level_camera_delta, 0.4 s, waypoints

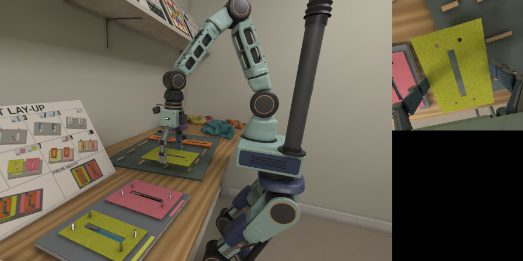R -77 282 708, 0 100 0, 29 0 96, 131. Base. Camera 359, 2 24 97, 100 -6 0

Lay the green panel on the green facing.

R454500354499504500496
